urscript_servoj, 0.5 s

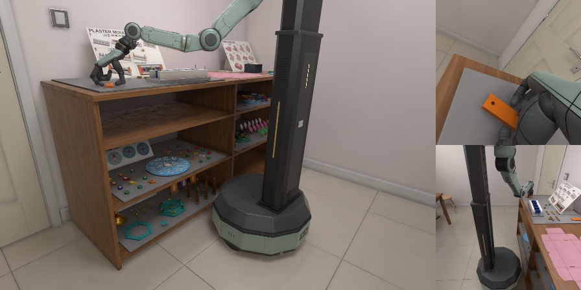R joints -58 38 62 5 -64 -8, 446 647 889, 0 0 -100, 42 91 0, 27, tips 22 24 129, 22 88 130, 8 52 90, -13 48 80. Torso joints 678. Base. Camera -679 1173 1045, 62 -70 -35, -74 -67 2
servoj([-1.0090, 0.6656, 1.0817, 0.0877, -1.1083, -0.1405])
rq_move(196)
set_thumb([0.022, 0.024, 0.129])
set_index([0.022, 0.088, 0.130])
set_middle([0.008, 0.052, 0.090])
set_ring([-0.013, 0.048, 0.080])
set_torso([0.678])
set_base([0.000, 0.000, 0.0000])

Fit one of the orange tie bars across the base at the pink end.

servoj([-1.0091, 0.6641, 1.0781, 0.0878, -1.1014, -0.1408])
rq_move(212)
set_thumb([0.022, 0.029, 0.129])
set_index([0.022, 0.084, 0.130])
